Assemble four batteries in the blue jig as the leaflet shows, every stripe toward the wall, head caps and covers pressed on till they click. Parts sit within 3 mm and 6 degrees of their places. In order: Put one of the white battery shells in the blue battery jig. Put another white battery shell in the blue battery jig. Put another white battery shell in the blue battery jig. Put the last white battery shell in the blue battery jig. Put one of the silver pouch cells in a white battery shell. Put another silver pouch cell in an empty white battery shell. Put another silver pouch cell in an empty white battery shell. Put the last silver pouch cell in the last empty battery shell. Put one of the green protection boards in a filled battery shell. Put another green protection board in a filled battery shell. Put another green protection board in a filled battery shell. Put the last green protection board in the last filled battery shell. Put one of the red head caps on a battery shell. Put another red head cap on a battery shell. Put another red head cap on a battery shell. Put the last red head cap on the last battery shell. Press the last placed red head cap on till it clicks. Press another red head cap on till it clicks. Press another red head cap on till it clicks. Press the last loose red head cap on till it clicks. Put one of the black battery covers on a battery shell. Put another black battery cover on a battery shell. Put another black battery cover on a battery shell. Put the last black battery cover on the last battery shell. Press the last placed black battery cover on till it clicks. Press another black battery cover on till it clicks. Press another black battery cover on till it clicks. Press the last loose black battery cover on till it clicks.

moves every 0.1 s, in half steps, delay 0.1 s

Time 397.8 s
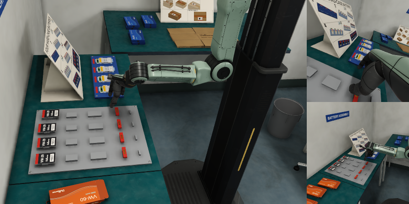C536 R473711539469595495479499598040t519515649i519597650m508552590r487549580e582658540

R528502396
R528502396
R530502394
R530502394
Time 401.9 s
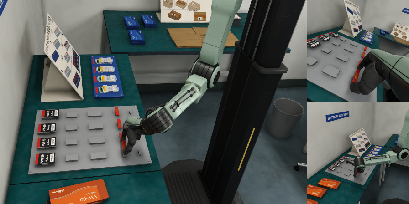C536 R493714475471595492478501598032t519520649i519589650m508553581r487550572e566656522

R471486580
R467492591
R466496596
R466498599
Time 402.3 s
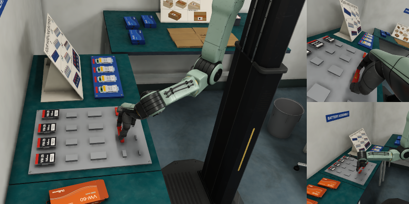C536 R486711492471595492478501598032t519520649i519589650m508553581r487550572e570658531

R465500602
R465500602
R464500600501502502500
R464500600
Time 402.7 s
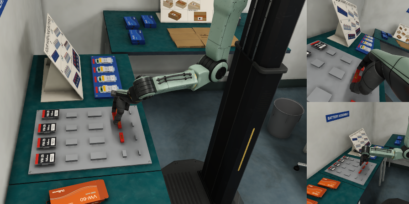C536 R478711515472596492478502597032t519520649i519589650m508553581r487550572e576658538

R464500600
R464500600
R464500600
R465500602
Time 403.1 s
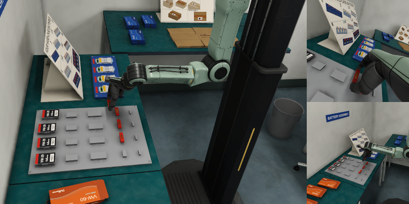C536 R470711537472596492478502598032t519520649i519589650m508553581r487550572e579658539

R464500600504502502500
R464500600
R464502600501502502500
R464506597501502502500
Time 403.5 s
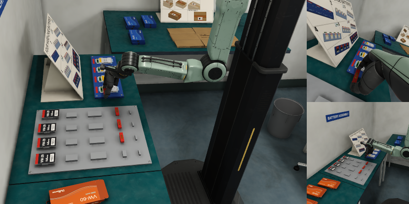C536 R463711559472596492479502598032t519520649i519589650m508553581r487550572e576658538

R469512584
R475518565
R483522542
R491522521
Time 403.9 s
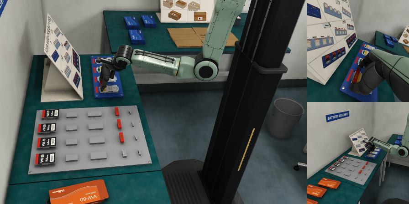C536 R456715576471595492479502598032t519520649i519589650m508553581r487550572e568658540

R496514508
hold
hold
hold
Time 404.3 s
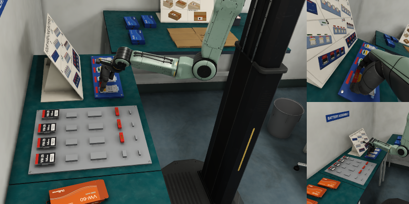C536 R456716577471595493479501598032t519520649i519589650m508553581r487550572e568658540

R499506498
R499510498
R499512498
R500512500502500499500
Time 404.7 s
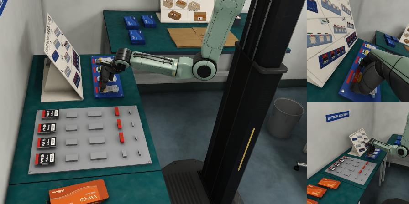C536 R456718577471595493479501598032t519520649i519589650m508553581r487550572e568658540

R500512500
R500508500t500505500i501496500r500500499
R502504499t500502500i500499500r500500499
Rt500499500i500501500r500500501
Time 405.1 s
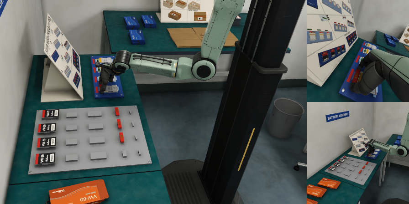C536 R456720577471596494479500598032t519520649i519589650m508553581r487550571e567658540

Rr500500501
R500502500t500499500
Rt500499500i500501500
Rt500496500i500503500
Rt500493500i500508500m500500503r500499502
Rt500492500i500508500m500499505r500499505
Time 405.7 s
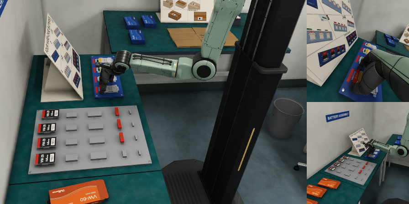C536 R456720577471596494479500598036t520517649i519592650m508553581r487550572e567658540

Rt500493500i501508500m500499506r500499505
Rm500500505r500500504
Rm500500504r500500503
Rt500499500i500498500
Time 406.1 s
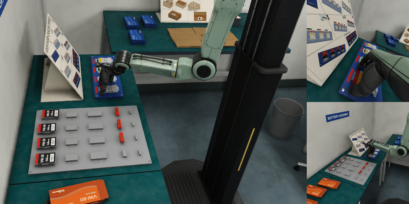C536 R456720577471596494479500598048t520510649i520601650m508552588r487548578e567658540

Rt499500500
R500500500t499501500i499497500
Rt500503500
Rt500504500i500497500
R500498500t500506500i501495500m500500497r500500497
R500488500t500506500i501494500m500500496r500500496
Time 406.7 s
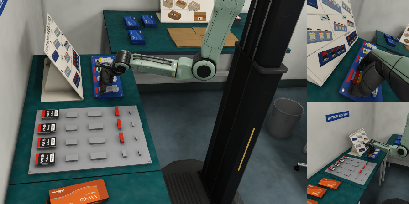C536 R456720577471596494479500598045t520512649i519598650m508552589r487548579e567658540

R500476497t500501500i500501500m500500501r500500501
R505468489
R508468477
R513476466
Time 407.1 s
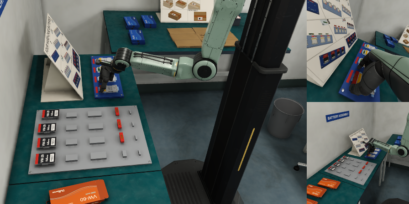C536 R456716576471596494479500598040t520516649i520596650m508552589r487548579e568658540

R508488474
hold
hold
hold
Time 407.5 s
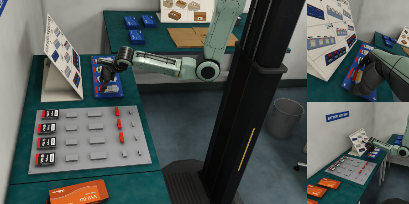C536 R458712571471596494479500598041t520515649i520597650m508552590r487548580e571658539

R502494496
R505490489
R510492476
R516498457
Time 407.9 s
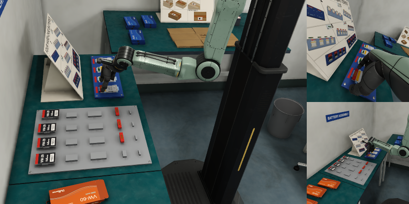C536 R458711570471596494479500598041t520515649i520597650m508552590r487548580e571658539

R525500432
R533500417
R536500407
R537502404500500497500
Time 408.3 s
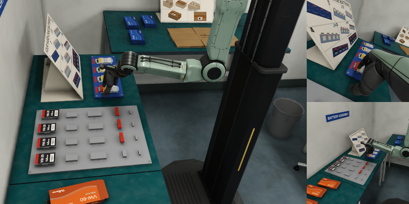C536 R464711557471596494480500598041t520515649i520597650m508552590r487548580e576658538

R537502404
R536500403498498497500
R536500403498498497500
R536502403
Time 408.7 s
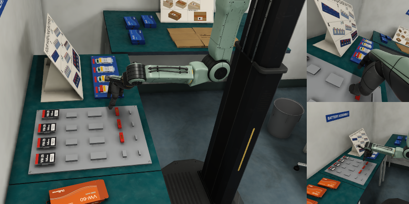C536 R472711536472596495480499598041t520515649i520597650m508552590r487548580e579658539

R537502401498498497500
R537502401
R536502403498500497500
R535504405499500496500
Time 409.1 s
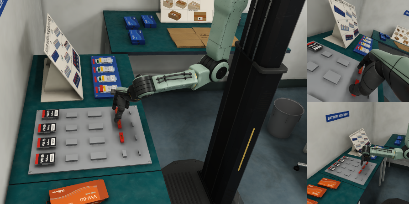C536 R481711514472596495479499598041t520515649i520597650m508552590r487548580e576658538

R531508413
R529514427
R518516450498498497500
R510518473
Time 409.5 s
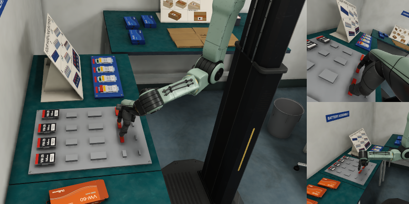C536 R488713496473596496479498598041t520515649i520597650m508552590r487548580e571658533

R505512489
R500504497
hold
hold
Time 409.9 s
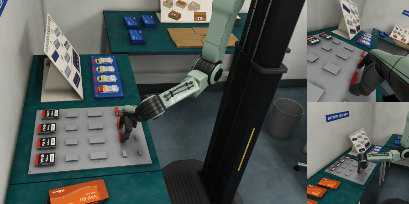C536 R489715492474597495479499598041t520515649i520597650m508552590r487548580e570658531

R498512501
R498524501499500498500
R498526501
R500522500
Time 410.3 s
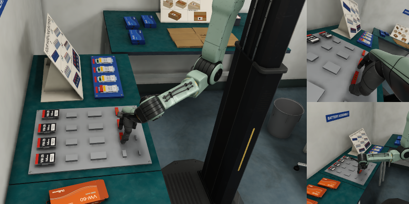C536 R489719492475597494479500598041t520515649i520597650m508552590r487548580e570658531

R500514500
hold
hold
Rt500502500i500498500
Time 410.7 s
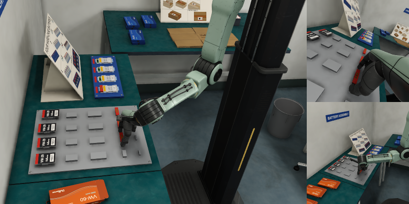C536 R489721492475597494479500598041t520515649i520597650m508552590r487548580e570658531

Rt500505500i500495500
Rt500508500i500492500
Rt500510500i500494500
Rt500503500m500500499r500500499
Rt500503499i500496499m500500496r500500496
